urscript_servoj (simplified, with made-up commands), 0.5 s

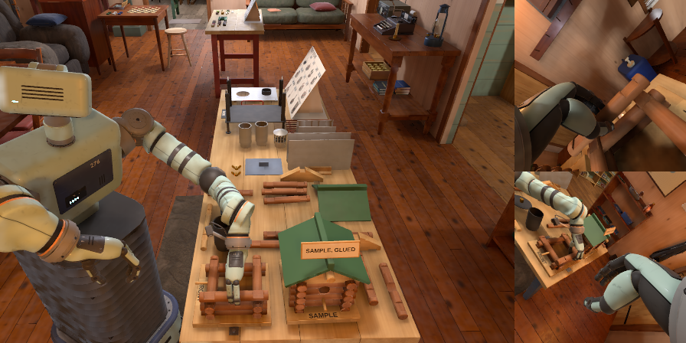R joints 109 87 -65 102 137 -83 24, 529 -233 331, 0 0 -100, 71 71 0, 32, tips 13 17 104, 17 62 105, 3 62 105. L joints 70 22 -30 77 82 -80 8, 632 -23 89, 8 -14 -99, -49 85 -16, 20, tips 13 -24 104, 17 -56 105, 3 -57 105. Torso joints 151. Base. Camera 941 -458 836, -40 71 -58, 88 48 0
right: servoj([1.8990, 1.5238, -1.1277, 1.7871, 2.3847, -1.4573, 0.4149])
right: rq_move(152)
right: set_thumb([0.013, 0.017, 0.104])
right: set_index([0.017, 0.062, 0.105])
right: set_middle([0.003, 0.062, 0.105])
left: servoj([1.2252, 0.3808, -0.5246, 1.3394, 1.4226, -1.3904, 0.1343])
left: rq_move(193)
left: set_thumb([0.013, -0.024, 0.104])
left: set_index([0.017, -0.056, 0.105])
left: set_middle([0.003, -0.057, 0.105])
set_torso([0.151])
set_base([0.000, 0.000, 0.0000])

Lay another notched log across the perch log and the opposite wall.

right: set_thumb([0.012, 0.017, 0.104])
right: set_index([0.017, 0.061, 0.105])
left: servoj([1.2217, 0.3846, -0.5241, 1.3475, 1.4242, -1.3928, 0.1377])
left: rq_move(238)
left: set_thumb([0.013, -0.039, 0.099])
left: set_index([0.017, -0.047, 0.102])
left: set_middle([0.004, -0.050, 0.103])
set_base([0.000, 0.000, 0.0001])
